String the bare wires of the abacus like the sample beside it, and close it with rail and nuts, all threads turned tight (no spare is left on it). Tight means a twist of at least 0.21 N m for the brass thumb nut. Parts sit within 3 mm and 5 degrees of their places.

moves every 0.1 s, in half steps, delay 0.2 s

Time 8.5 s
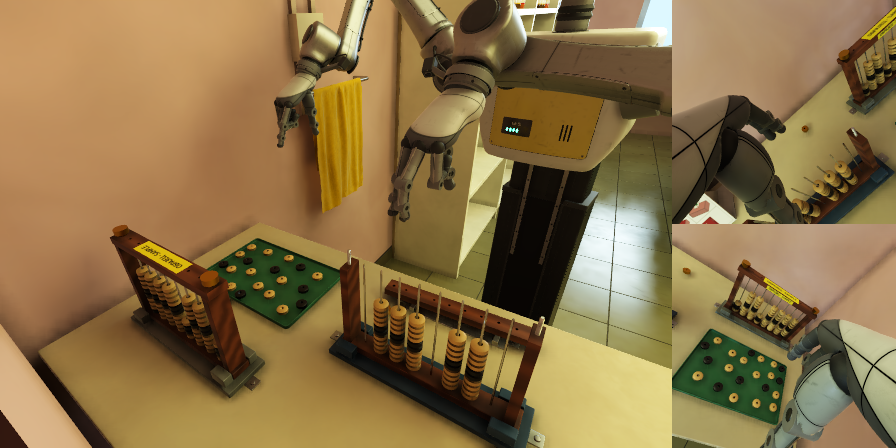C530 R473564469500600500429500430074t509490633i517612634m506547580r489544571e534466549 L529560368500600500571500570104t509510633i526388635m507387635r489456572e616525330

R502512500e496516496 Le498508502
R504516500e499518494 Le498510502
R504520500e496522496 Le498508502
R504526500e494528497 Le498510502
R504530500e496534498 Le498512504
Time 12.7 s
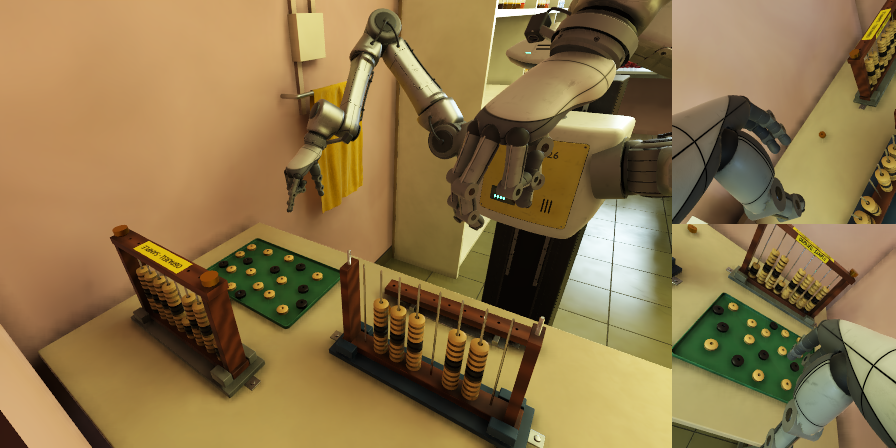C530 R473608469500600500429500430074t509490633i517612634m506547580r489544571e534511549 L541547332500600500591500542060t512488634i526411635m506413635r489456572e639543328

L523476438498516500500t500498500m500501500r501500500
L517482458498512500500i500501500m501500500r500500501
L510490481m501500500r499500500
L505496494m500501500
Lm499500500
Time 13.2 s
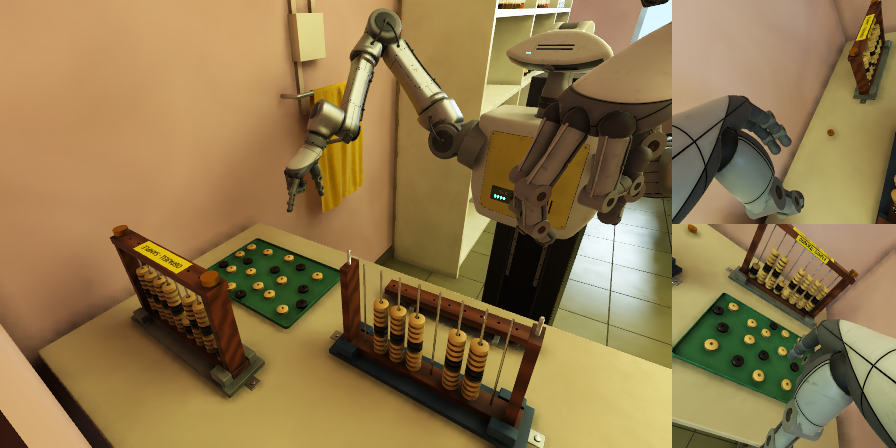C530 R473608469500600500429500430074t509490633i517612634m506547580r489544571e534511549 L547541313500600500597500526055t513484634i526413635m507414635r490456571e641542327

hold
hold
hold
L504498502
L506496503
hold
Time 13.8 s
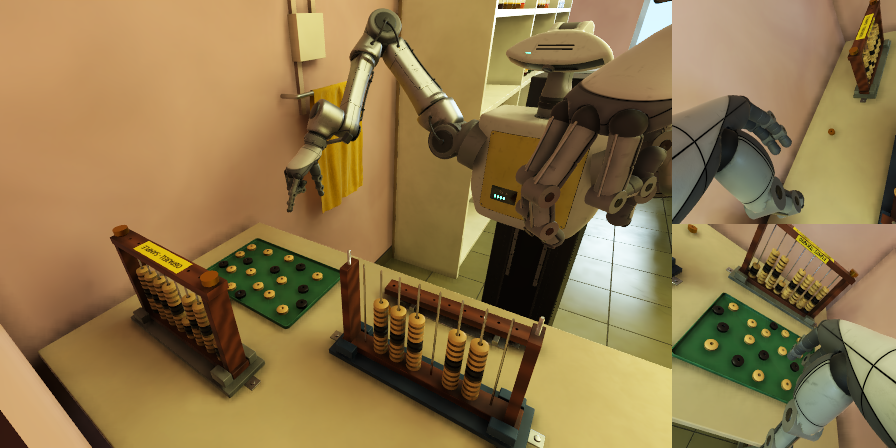C530 R473608469500600500429500430074t509490633i517612634m506547580r489544571e534511549 L547540312500600500597500525054t513484634i526414635m506414635r489456571e641542327

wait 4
R500498500
R494496499500500502500
R488496497498500504500e480528518
R481496494497500506500e468546533
R473496491497498508500e460560538
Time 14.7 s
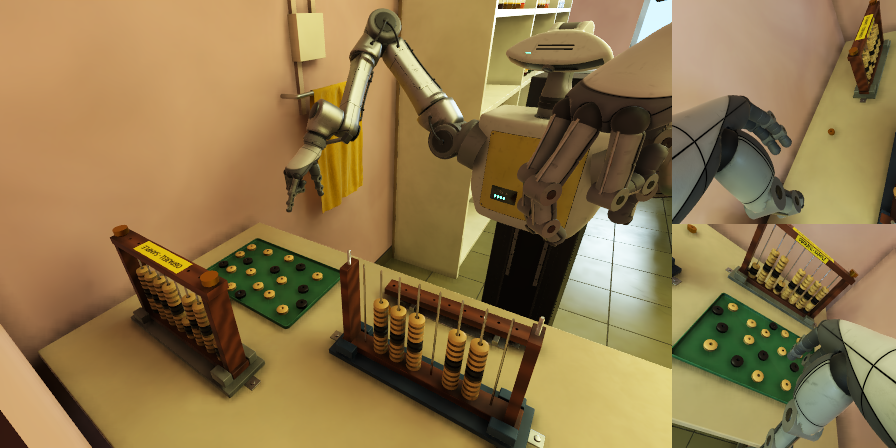C530 R472608469500600500429500430074t509490633i517612634m506547580r489544571e533513551 L547540312500600500597500525054t513484634i526414635m506414635r489456571e641542327

R465494486497498510500e454570537
R462494480497500510500e448584537
R460494476497500510500e442598534
R461496474495500510500e437612527
R461496468495500508500e432622517
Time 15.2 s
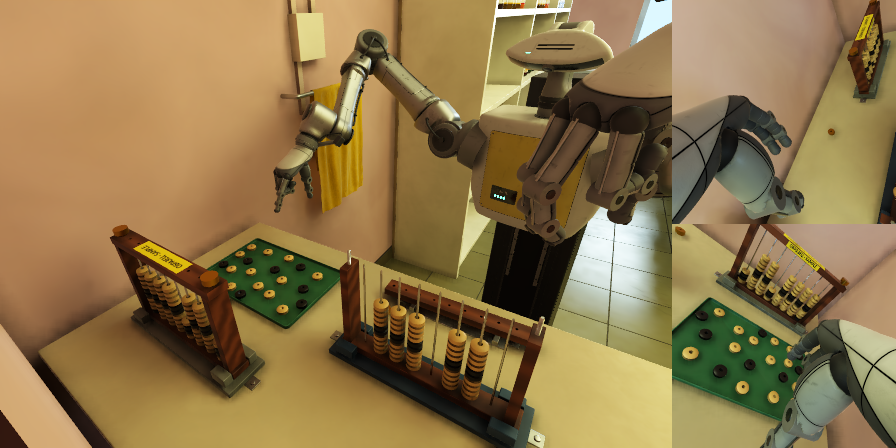C530 R464607465494600497430494429074t509490633i517612634m506547580r489544571e524526558 L547540313500600500597500525054t513484634i526414635m506414635r489456571e642542327

R464498462497500506500e427632502
R467500456498498504500
R473502449
R482504444500498500500e431636448
R491504439502496498500e435634432
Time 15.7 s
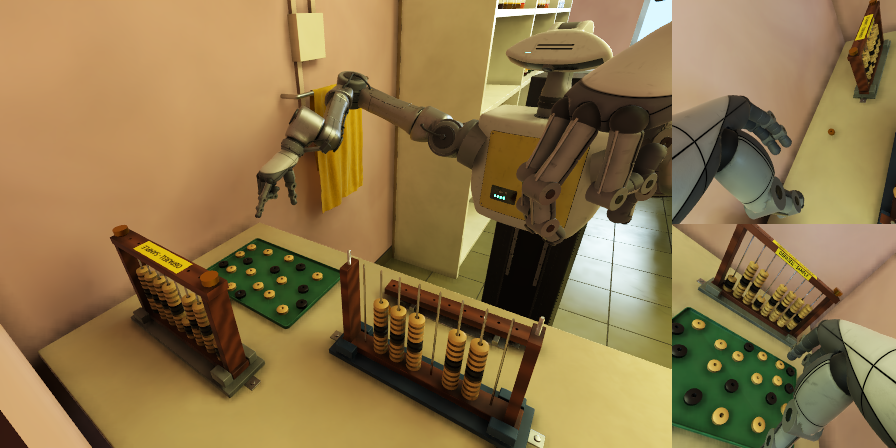C530 R453607456489599494430488429074t509490633i517612634m506547580r489544571e508555561 L547540313500600500597500525054t513484634i526414635m506414635r489456571e642542327

R499506437502494496500e442622419
R505504436503492494500e453608414
R513504437505490494500e461590411
R517504439505490494500e468580406
R520502444505490492500e476566411
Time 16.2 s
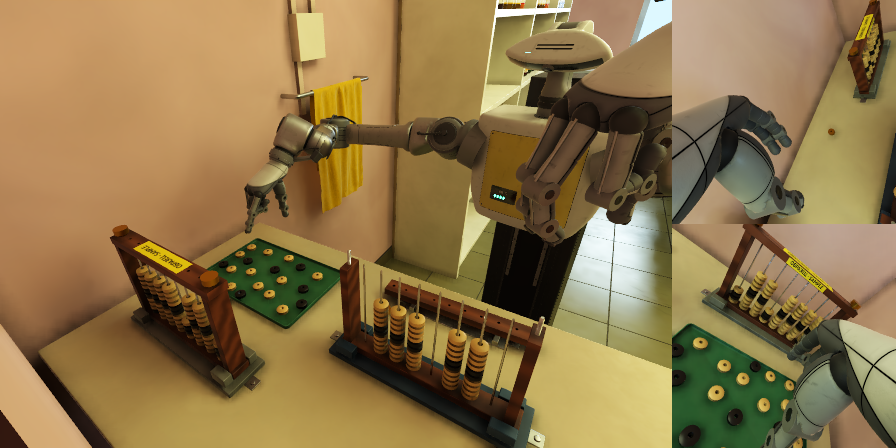C530 R450609441493600495433491426074t509490633i517612634m506547580r489544571e494586545 L547540312500600500597500525054t513484634i526414635m506414635r489456571e642542327

R521502452505492492500e483552420
R520500460505492494500e487538432
R519498470504492496500e492528447
R514498481e496520463
R507496491
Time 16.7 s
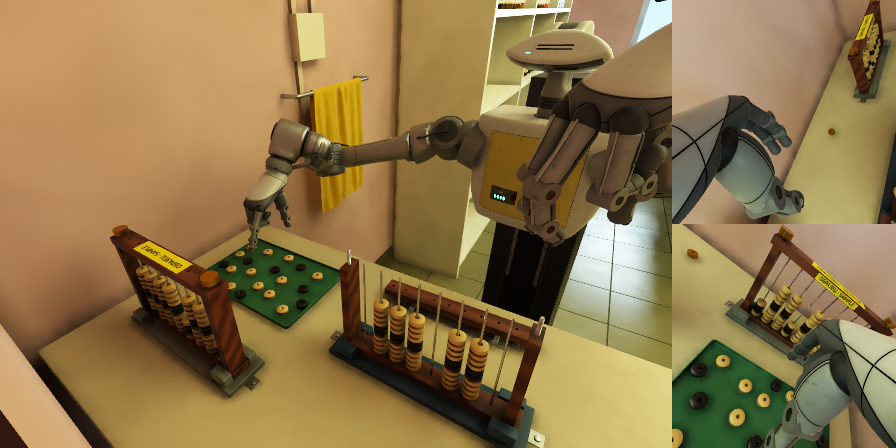C530 R455610427499600499439499421074t509490633i517612634m506547580r489544571e488601525 L547540312500600500597500525054t513484634i526414635m506414635r489456571e642542327

hold
hold
hold
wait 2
R506498503
hold
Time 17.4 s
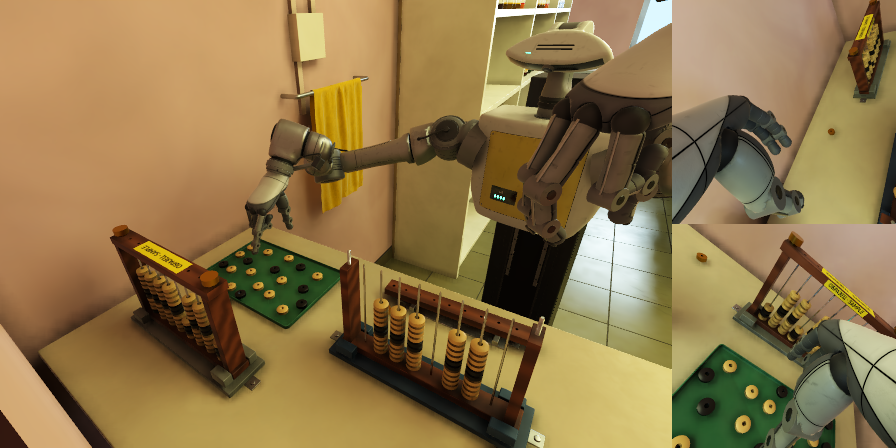C530 R456610425500600500441500419074t509490633i517612634m506547580r489544571e488603521 L547540312500600500597500525054t513484634i526414635m506414635r489456571e642542327

hold
R502496500
hold
hold
R506504497t500504501i499493502
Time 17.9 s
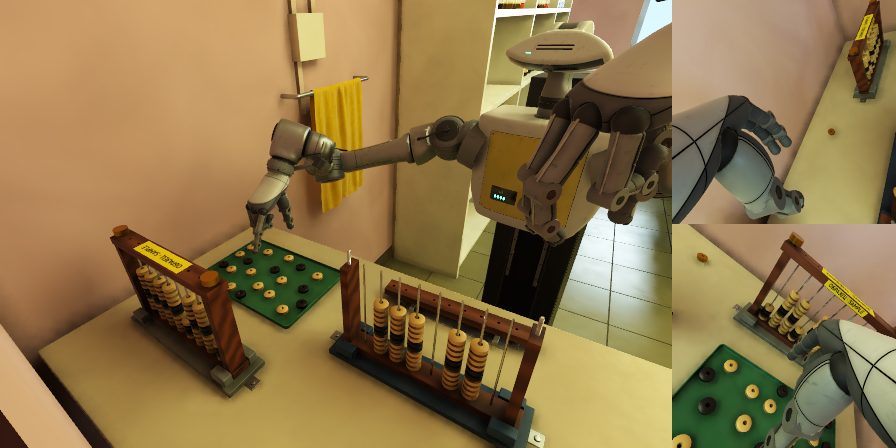C530 R457610425500600500441500419074t509490633i517612634m506547580r489544571e488603521 L547540312500600500597500525054t513484634i526414635m506414635r489456571e642542327

R509508493t501507501i499489502
R511514487t502510500i500487501
R514518485t501510500i500489500
R516522482t501510500i500490497
R518526480t502510497i500490493
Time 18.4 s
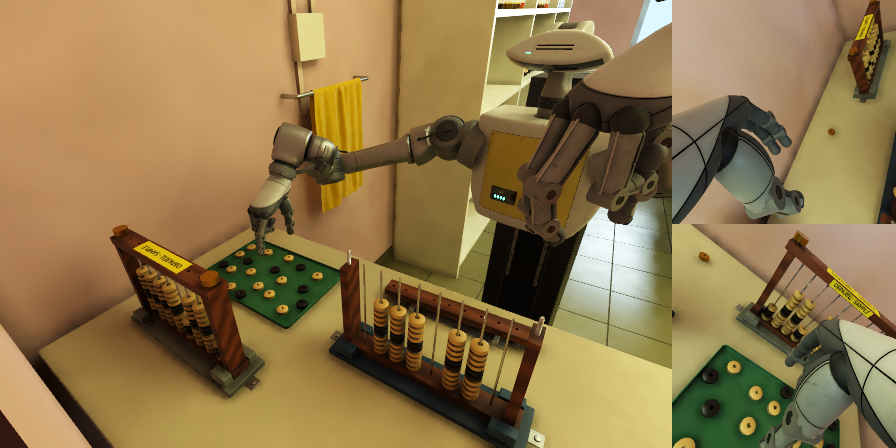C530 R459613422500600500441500419056t510501634i516598636m506547580r489544571e488605519 L547540312500600500597500525054t513484634i526414635m506414635r489456571e642542327

R521528476t502510493i500490490
R521532472t502510491i500491491
R521534472t503509491i501491495
R523534472500498500500t502510494i500496498
R523534472i500497499
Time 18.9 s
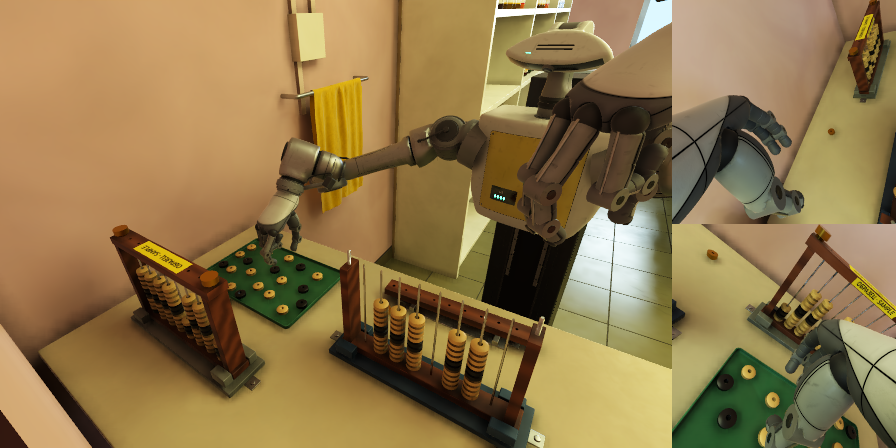C530 R463620417500600500441500419034t514515626i516582625m506547580r489544571e489609516 L547540312500600500597500525054t513484634i526414635m506414635r489456571e642542327

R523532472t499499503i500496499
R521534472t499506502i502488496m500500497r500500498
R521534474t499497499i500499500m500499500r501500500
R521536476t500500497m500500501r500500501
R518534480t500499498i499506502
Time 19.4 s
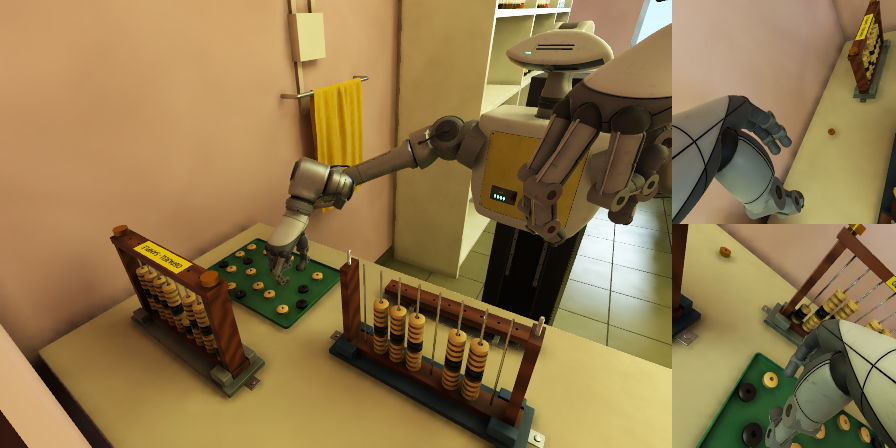C530 R468630409500600500442500419020t515523625i518572621m506547579r489544570e490615511 L547540312500600500597500525054t513484634i526414635m506414635r489456571e642542327

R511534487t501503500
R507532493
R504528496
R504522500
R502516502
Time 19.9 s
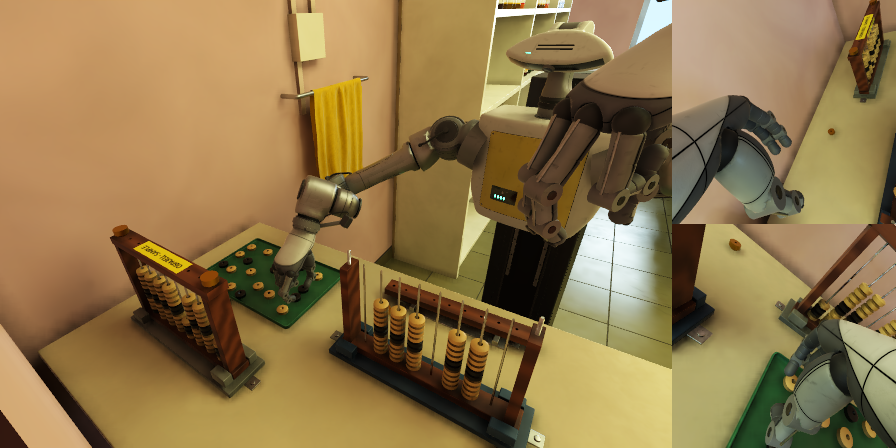C530 R471639405500600500442500419022t515524622i517577623m506547581r489544572e492621508 L547540312500600500597500525054t513484634i526414635m506414635r489456571e642542327

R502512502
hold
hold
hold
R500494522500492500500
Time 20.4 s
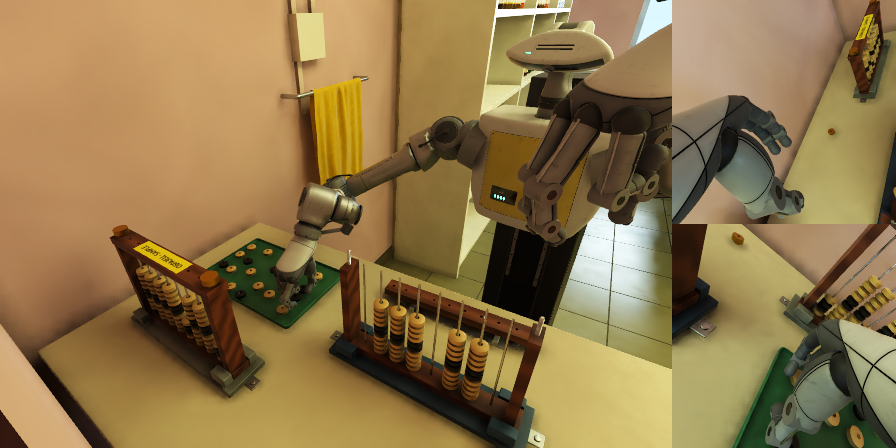C530 R471642405500600500442500419022t515524622i517577623m506547581r489544572e493623509 L547540312500600500597500525054t513484634i526414635m506414635r489456571e642542327

R497488548500484500500
R492482576500476500500
R490480595500468500500
R490476608500464500500
R490478610500464498500
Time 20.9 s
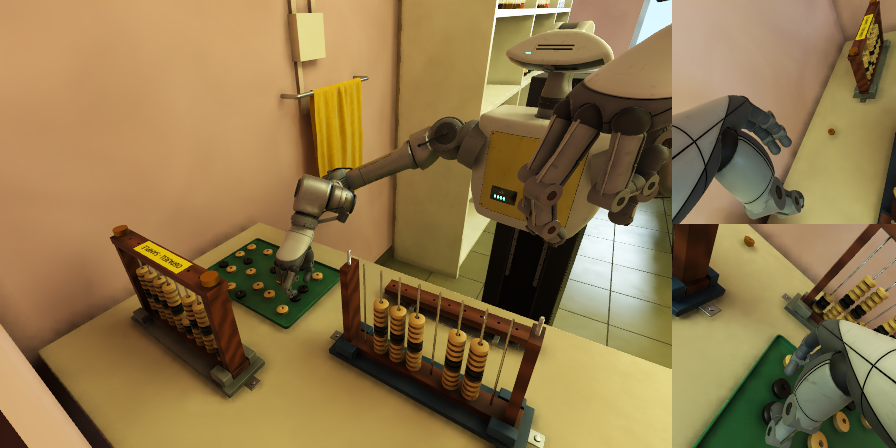C530 R470640416500600500452500412022t515524622i517577623m506547581r489544572e493620518 L547540312500600500597500525054t513484634i526414635m506414635r489456571e642542327

R491488602500466498500
R493504586500470498500
R496522554500482498500
R500532522
R502524504502498500500
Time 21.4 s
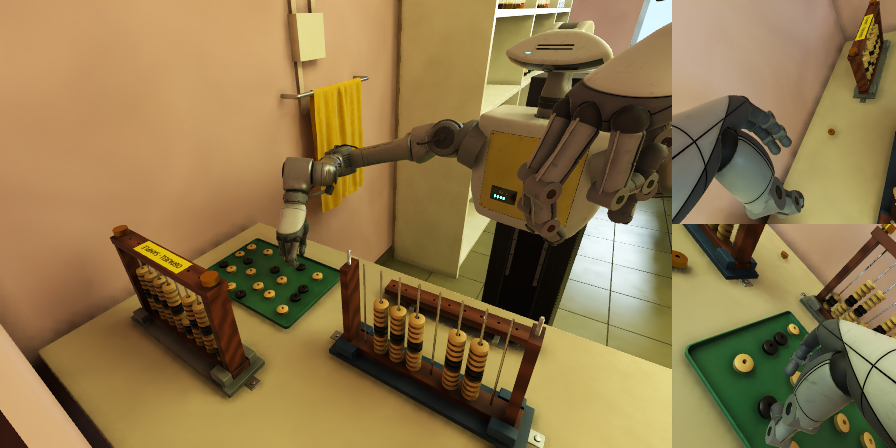C530 R467639441500600500481500402022t515524622i517577623m506547581r489544572e499608547 L547540313500600500597500525054t513484634i526414635m506414635r489456571e642542327

hold
hold
R502496500
hold
hold
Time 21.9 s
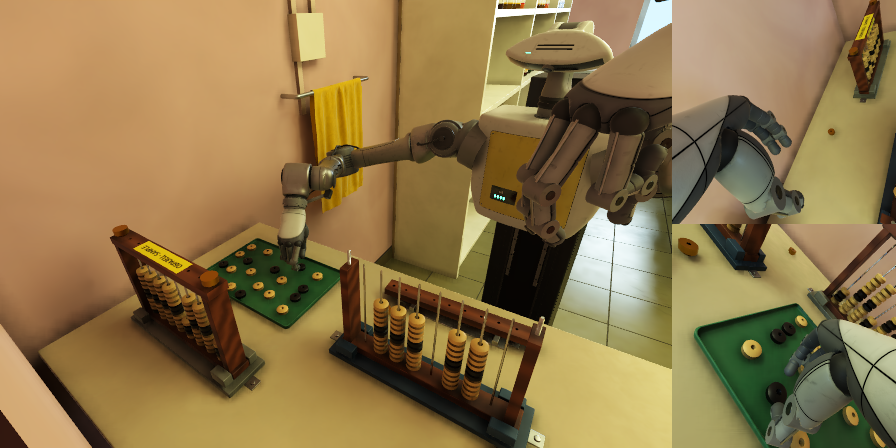C530 R467642442500600500481500402022t515524622i517577623m506547581r489544572e500609547 L547540312500600500597500525054t513484634i526414635m506414635r489456571e642542327

hold
R502496498
hold
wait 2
R502518502t500504500i500497500
R502536502t501505500i501495500
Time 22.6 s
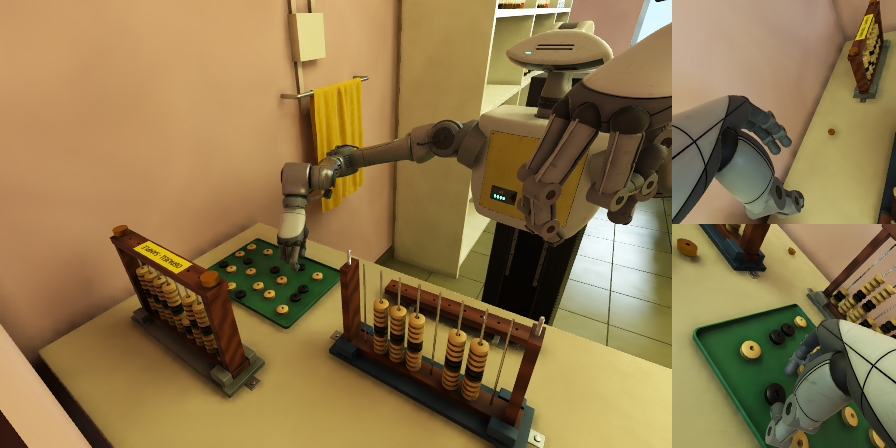C530 R467642442500600500481500402022t515524622i517577623m506547581r489544572e500609547 L547540312500600500597500525054t513484634i526414635m506414635r489456571e642542327

R502530502t501505500
Rt501505500i501495500
Rt501505500
Rt501505500i500496501
Rt500501500i499500501
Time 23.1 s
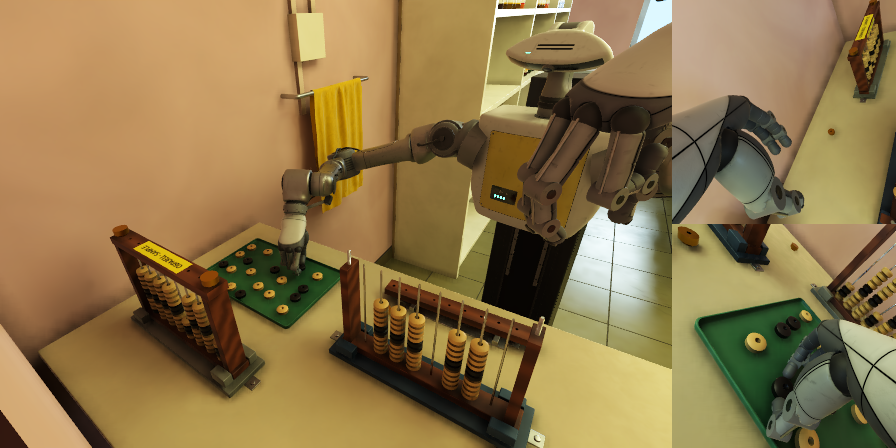C530 R467647442500600500481500402013t516531622i518572623m506547581r489544572e501612547 L547540312500600500597500525054t513484634i526414635m506414635r489456571e642542327

Rt500503499i500498499m500500498r500500499
Rt500504498i500496498m500500496r500500497
hold
R502488502t500505499i501495499m500500497r500500497
R504470498m500500497r500500497
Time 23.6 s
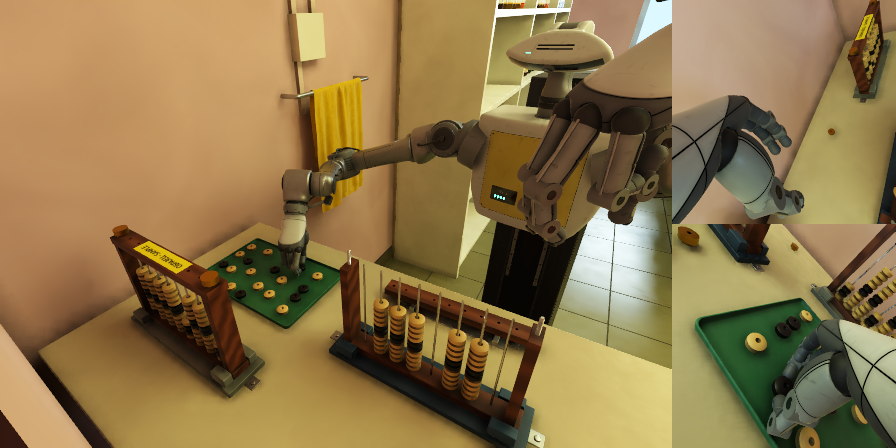C530 R467647442500600500481500402010t517533622i518571622m507547578r489544570e501612547 L547540312500600500597500525054t513484634i526414635m506414635r489456571e642542327

R512446483500504500500t500504499m500500497r500500497
R522430466500506500500t500504499m500500497r500500497
R532420447500510500500t500504499m500500497r500501497
R539418434500512500500e463492430
R544418426500514500500t500504499m500500497r500501498
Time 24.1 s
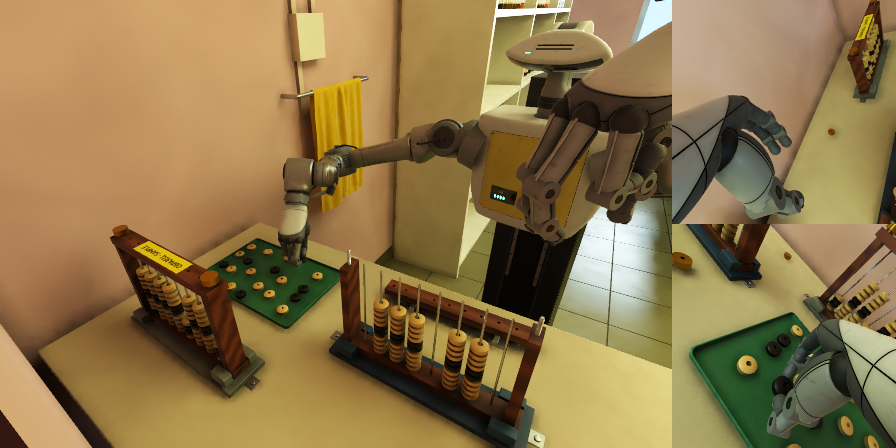C530 R469636437500600500478500402010t517533622i518571623m507547573r489544565e498608545 L547540313500600500597500525054t513484634i526414635m506414635r489456571e642542327

R544418426500514500500
R544418426498512500500
R544418426498512500500
R544418428500514500500
R542418426500514500500t500504499m500501500r500501499
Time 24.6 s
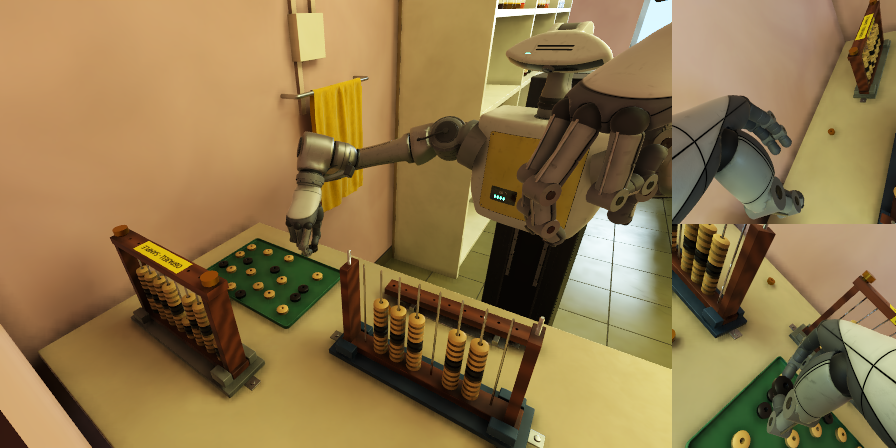C530 R480616419500600500467500406010t517533622i518570623m507547570r489545563e489604525 L547540312501600500597500525054t513484634i526414635m506414635r489456571e642542328

R542420426498512500500
R545422424498512502500
R547426425500514502500
R549428421500514500500e502438392
R547438423498512500500e506432408
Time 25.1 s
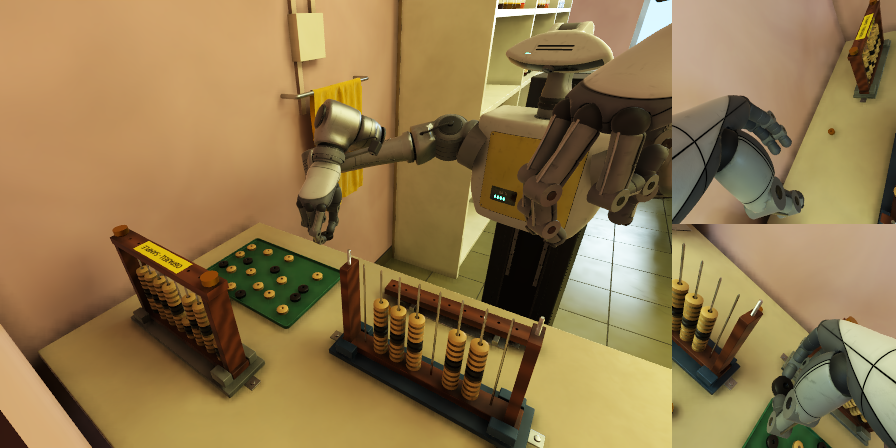C530 R490596399500600500456500410010t517533622i518570623m507548570r489546562e483594498 L547540312500600500597500526054t513484634i526414635m506414635r489456571e642542327

R544450426498512500500e511440417
R535470441498510500500e511454437
R527486455498506500500e509462459
R525498458498506502500
R527504455498508502500
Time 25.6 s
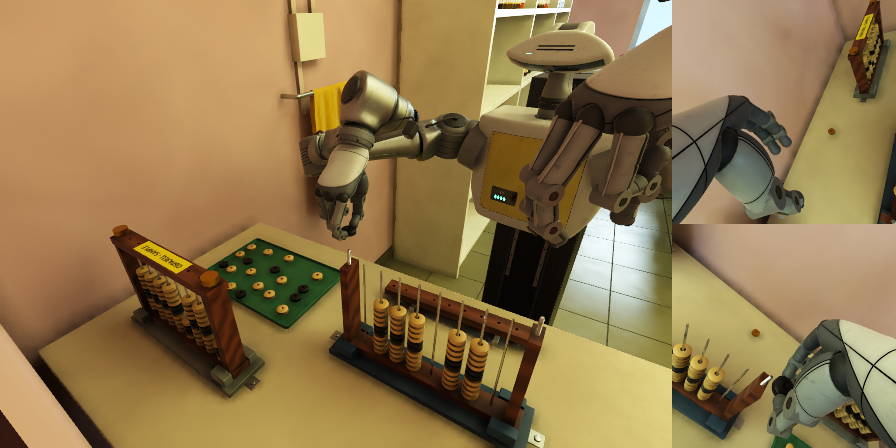C530 R501583381500600500447500415010t517533622i518570623m507548570r489546562e485578475 L548540312500600500597500525054t513484634i526414635m506414635r489456571e642542327

R526518461500508500500
R517522472500506500500
R509516489
hold
hold
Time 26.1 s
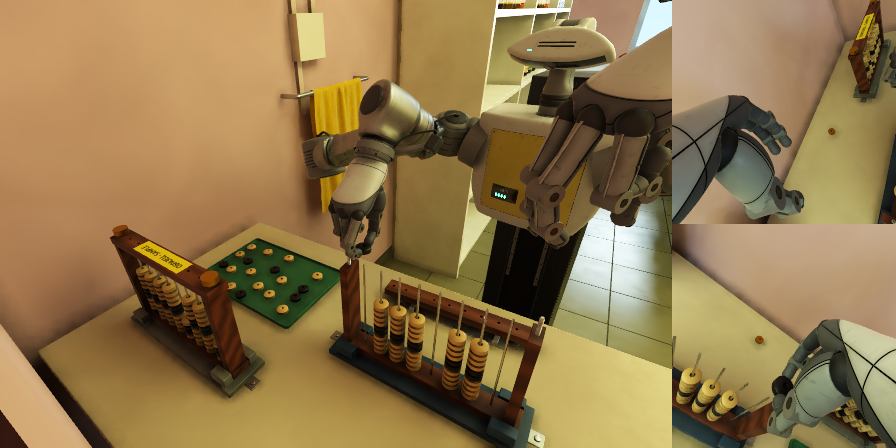C530 R506587371500600500442500419010t517533622i518570623m507548570r489546562e488576465 L548540312500600500597500526054t513484634i526414635m506414635r489456571e642542327

Rt499504499
Rt499504499
Rt499504499
Rt499504499
R500498504t499504499
Rt499504499
Rt499504499
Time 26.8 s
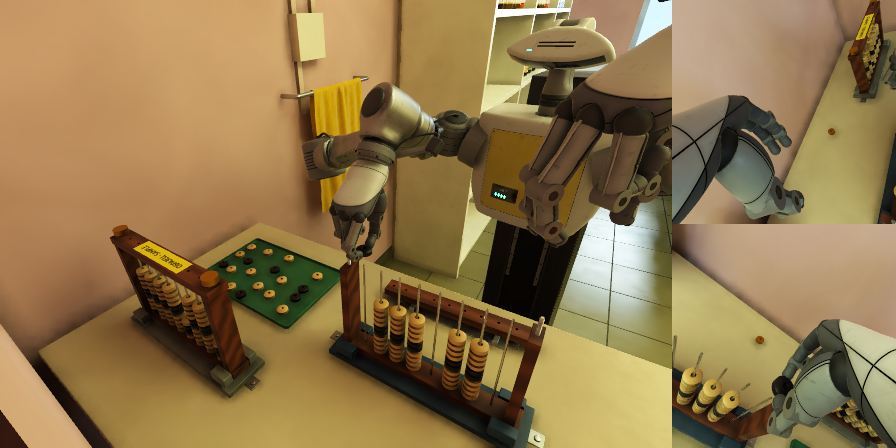C530 R506587371500600500442500419010t517533622i518570623m507548570r489546562e488577465 L548540312500600500597500525054t513484634i526414635m506414635r489456571e642542327

Rt499504499
Rt499504499
R502508502t499504499
R502522504t499504499
R501532506t499504499
R502532504t499504499
R502528502t499504499
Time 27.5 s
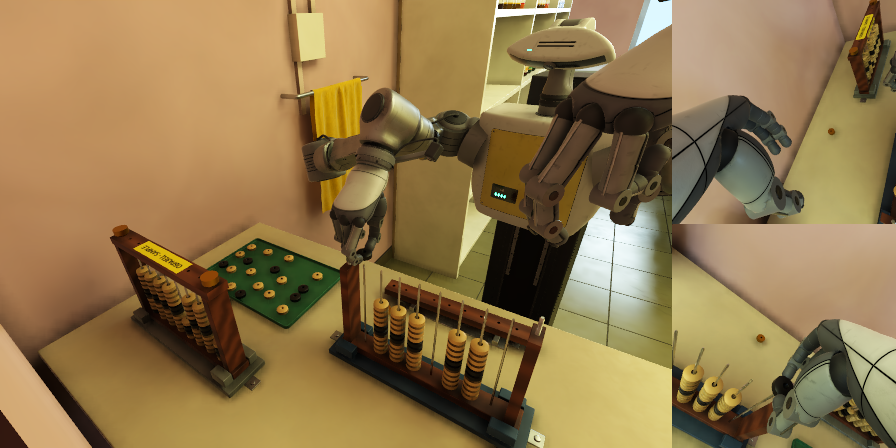C530 R506590371500600500442500419010t517533622i518570623m507548570r489546562e488578465 L548540312500600500597500525054t513484634i526414635m506414635r489456571e642542327

R502526502t499504499
R502518502t499504499
R502508502t499504499
Rt499504499
Rt499504499
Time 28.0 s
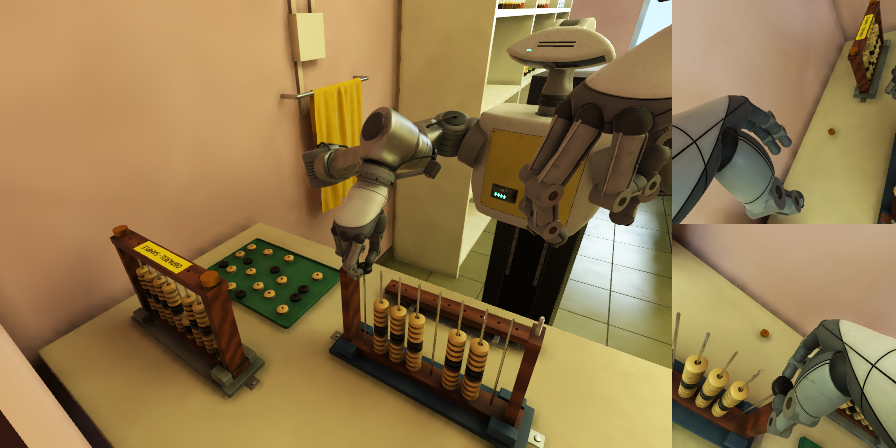C530 R506597372500600500442500419010t517533622i518570623m507548570r489546562e488583467 L548540312500600500597500525054t513484634i526414635m506414635r489456571e642542327

Rt499504499
Rt499502499i500498499
R500500502t500500499i500499500
Rt500499500i500501500
hold
R502500502t500499501i500501500
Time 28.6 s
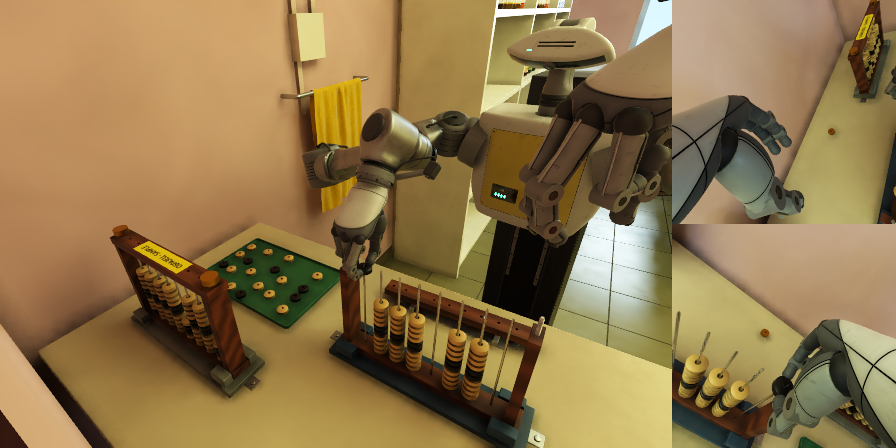C530 R506597372500600500442500419012t517532622i518571623m507548570r489546562e488583467 L548540312500600500597500525054t513484634i526414635m506414635r489456571e642542327

Rt500499500i500501500
R502488504t499495500i499505500
R500466504t499493500i499506500m500499505r500498504
R484452514i499504500m500500506r500499506
R458454534500496500500m500500507r500499506
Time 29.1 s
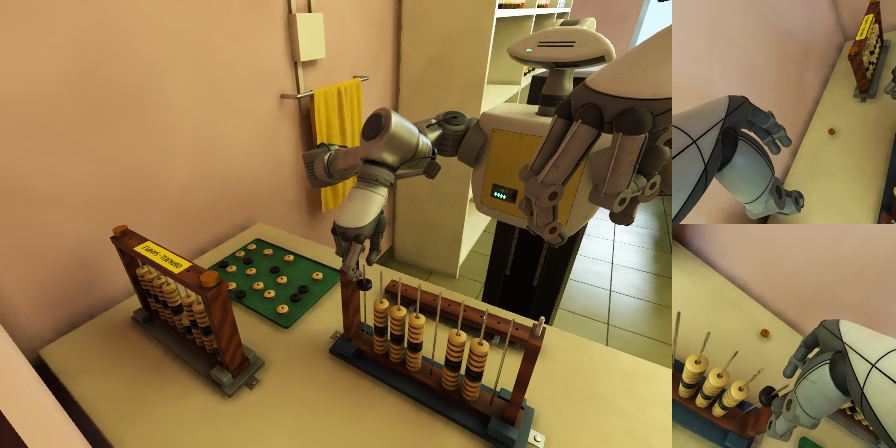C530 R506595372500600500442500419019t516527622i517576623m507548571r489545563e488582467 L547540312500600500597500525054t513484634i526414635m506414635r489456571e642542327

R434472555500492500500m500500506r500499505
R422496570500490500500m500499504r500499504
R427520578500490500500
R443542582500490500500m500500501
R459558584500490500500
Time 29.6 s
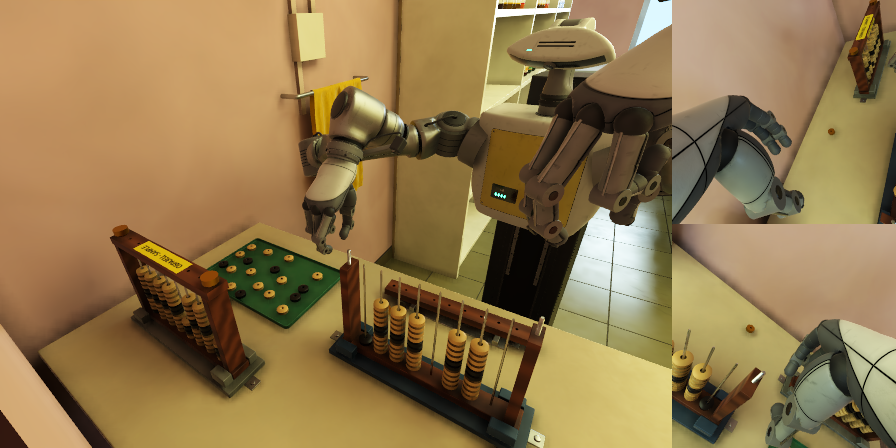C530 R491591385500600500447500415022t515524622i517577623m507547580r489543571e483581483 L547540312500600500597500525054t513484634i526414635m506414635r489456571e642542327

R471568583500490500500
R477574582500490500500
R483578581500490498500
R487580579502490498500e517526600
R489580577502492500500
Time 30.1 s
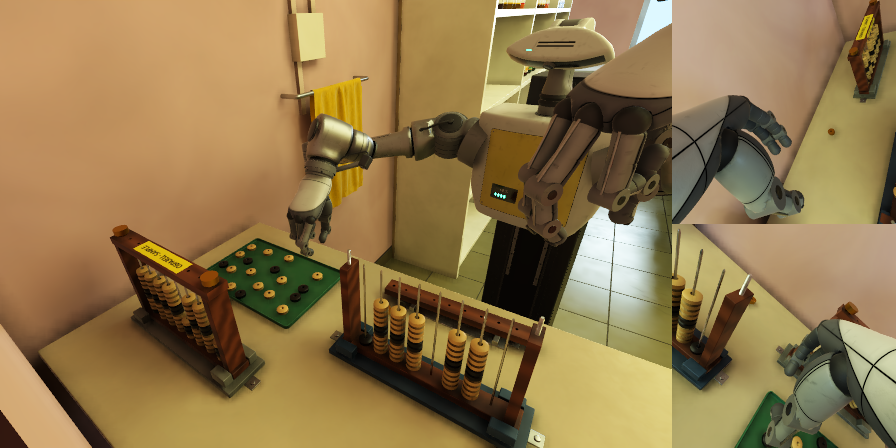C530 R483606404500600499454499411022t515524622i517577623m507547580r489544571e483589506 L547540312500600500597500525054t513484634i526414635m506414635r489456571e642542327

R489580577500492500500
R491580578500490500500
R492580572500490500500
R493580560500492500500
R496572540
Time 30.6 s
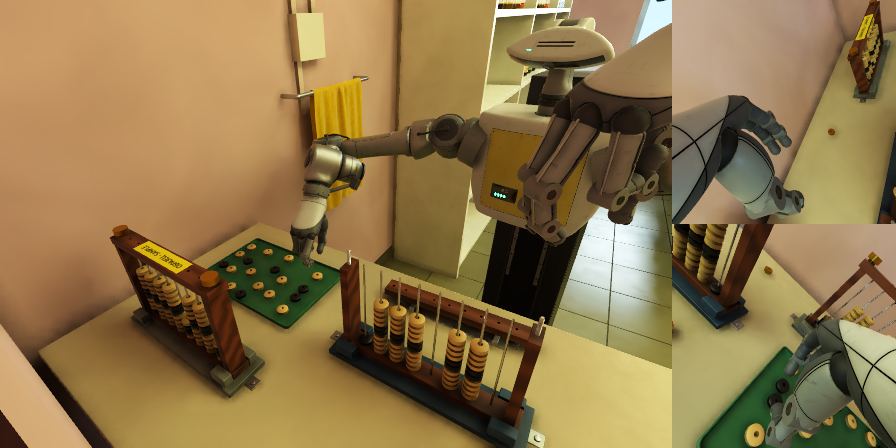C530 R480629425500600500463499407022t515524622i517577623m507547580r489544571e491595537 L547540313500600500597500525054t513484634i526414635m506414635r489456571e642542327

R498558520
R502536504
R502516500502500500500
hold
hold
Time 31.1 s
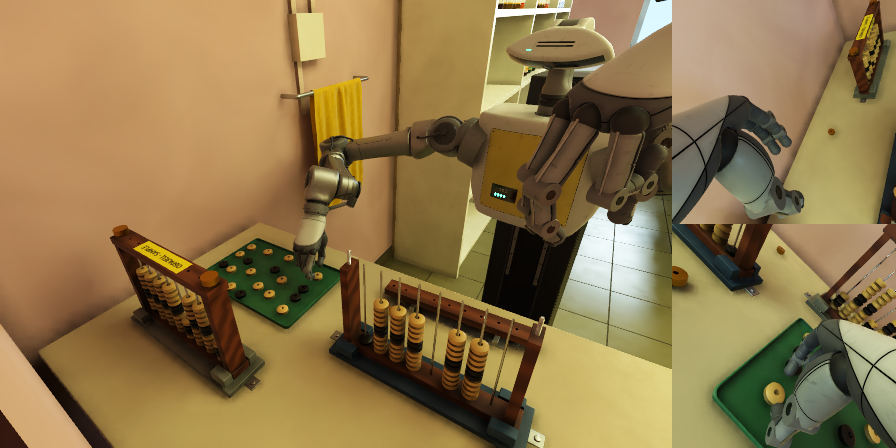C530 R479642431500600500465500406022t515524622i517577623m507547580r489544571e495599543 L547540312500600500597500526054t513484634i526414635m506414635r489456571e642542327

hold
hold
hold
R504496498
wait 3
R502518502t500504500i500497500
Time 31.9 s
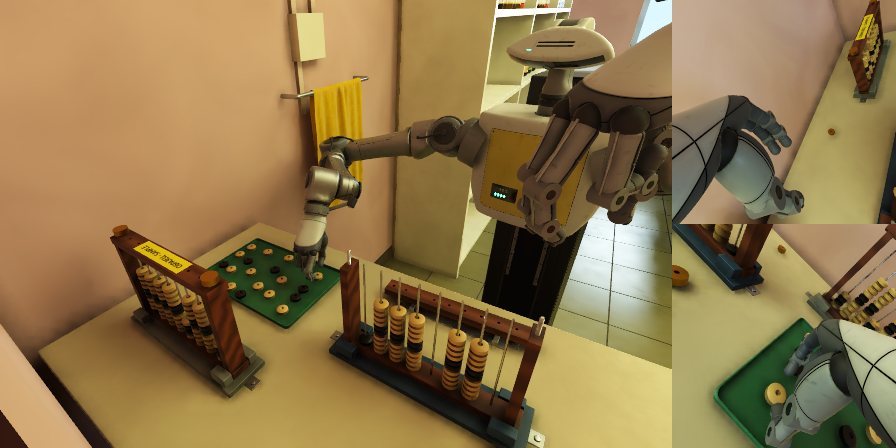C530 R479642431500600500465500406022t515524622i517577623m507547580r489544571e495600542 L547540312500600500597500525054t513484634i526414635m506414635r489456571e642542327

R500534502t501505500i501496500
R500528502t501505500i501496500
Rt501505500i501496500
Rt501505500i500496501
Rt501505500i500496501
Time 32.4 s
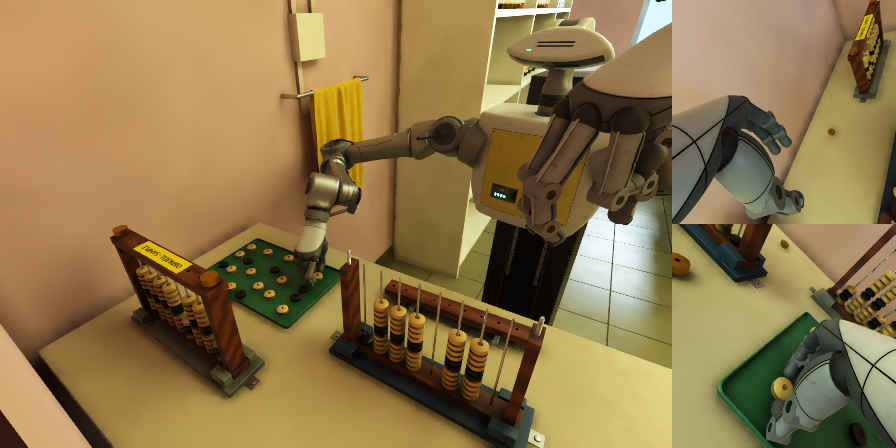C530 R479647431500600500465500406016t516528622i518574623m507547580r489544571e496602543 L547540312500600500597500525054t513484634i526414635m506414635r489456571e642542327

Rt500501500i500499501
Rt500502499i500498499m500500499r500500499
R502504502t500505498i500496498m500500496r500500497
R502500502t500505498
R502486502t500505499i500495499m500500497r500500497
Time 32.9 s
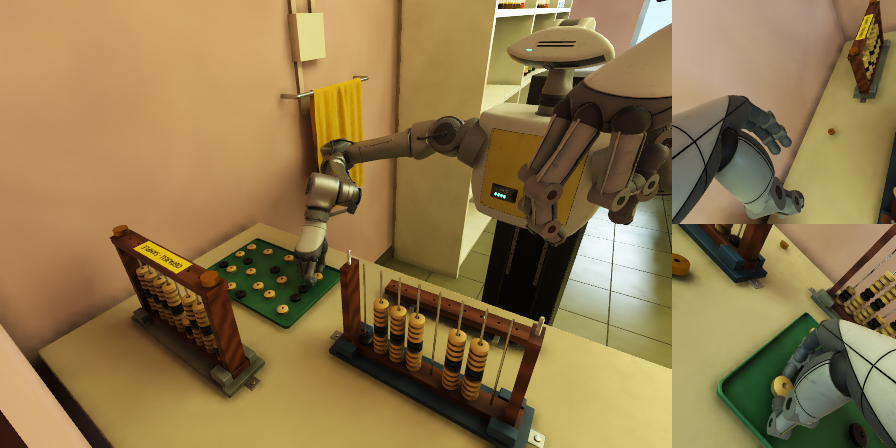C530 R479647431500600500465500406011t517532622i518571623m507547579r489544571e496603543 L547540312500600500597500525054t513484634i526414635m506414635r489456571e642542327

R504470498t500505499i501496499m500500497r500500497
R510444485500502500500t500504499m500500497r500500497
R517424470500504500500t500504499m500500497r500501497
R523410452500506500500t500504499m500500497r500501497
R529406441500508500500
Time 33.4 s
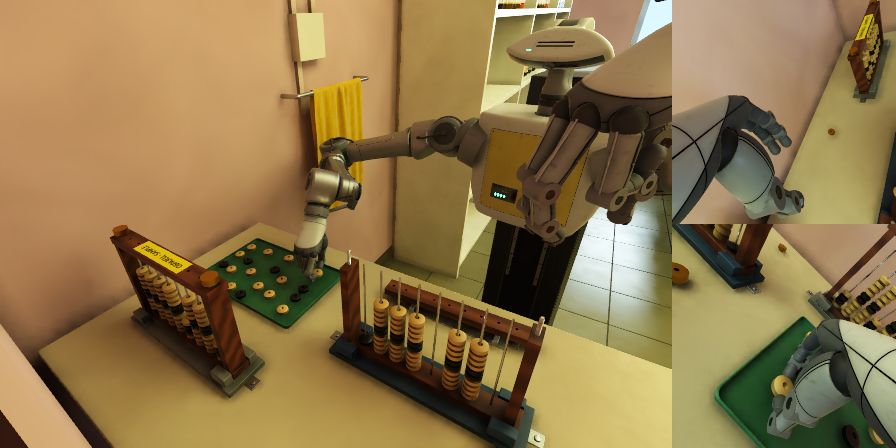C530 R479641430500600500464500407010t517533622i518571623m507547574r489544566e494600542 L547540313500600500597500525054t513484634i526414635m506414635r489456571e642542327

R531404437500508500500t500504499m500501497r500501498
R533404437500508500500
R533404437500508500500
R533404435500510500500
R533406433500510500500
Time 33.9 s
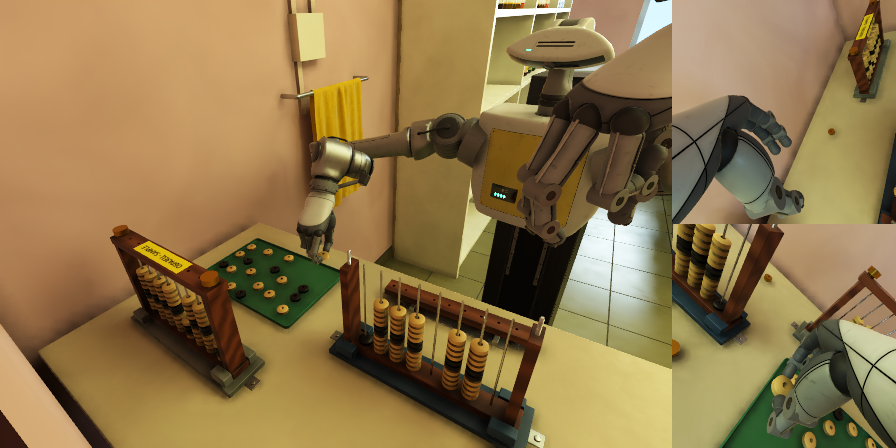C530 R486616414500600500457500410011t517533622i518571623m507548570r489545562e485593518 L547540312500600500597500525054t513484634i526414635m506414635r489456571e642542327

R534408431500508500500
R536412430500508500500
R536416428498510502500
R538430426498510502500
R536444428500508500500
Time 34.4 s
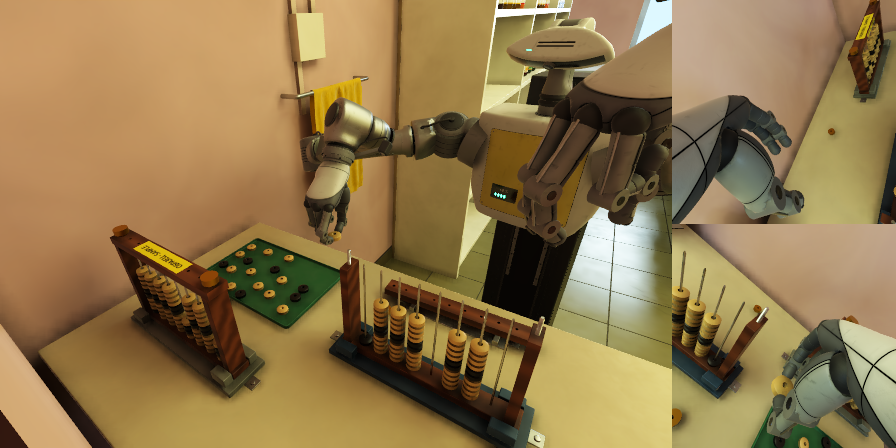C530 R494595398501600501451501413011t517533622i518571623m507548569r489545562e482584496 L547540312500600500597500525054t513484634i526414635m506414635r489456571e642542327

R531466441500506500500
R523484454
R523498454498504502500
R526506450498506502500
R523516456498506500500
